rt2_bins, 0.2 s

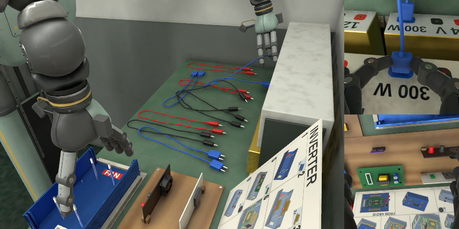R 471 -281 217, 0 0 -100, 0 100 0, 126, tips 0 -75 145, 23 74 147, 0 74 147, -23 74 147. L 674 477 156, 33 -8 -94, 6 100 -6, 19, tips 0 19 143, 23 -77 145, 0 -18 145, -23 -78 145. Base. Camera 759 -524 567, -38 73 -57, 91 41 -7

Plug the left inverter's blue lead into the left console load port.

0 128 128 128 128 128 128 0 128 128 128 128 128 128 128 128 128 128 128 128 128 128 128 128 128 128 247 128 128 128 128 128 128 128 128 128 128 128 128 128 128 128
